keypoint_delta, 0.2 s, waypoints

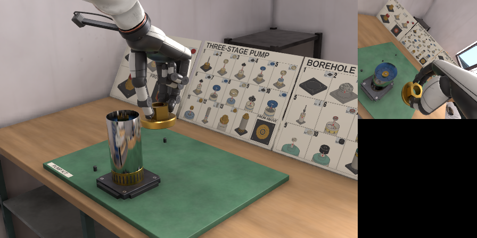R -60 337 954, 2 100 -7, 55 5 83, 41, tips 21 36 176, 34 98 178, 9 98 178, -15 61 79, -31 60 72. Base. Camera 594, -1 36 93, 100 4 0

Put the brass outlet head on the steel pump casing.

R485493513522500509483499494t502527493i498486497m500486496r500500500l501500500 B500500500
